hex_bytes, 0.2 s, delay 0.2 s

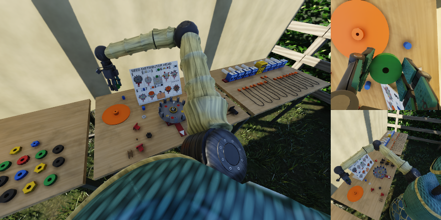R -368 491 682, -1 100 1, 14 -1 99, 51. Base. Head -52 48. Camera 1493, 0 74 67, 100 0 0

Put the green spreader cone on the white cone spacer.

4F77878088008008009DD800800800800800
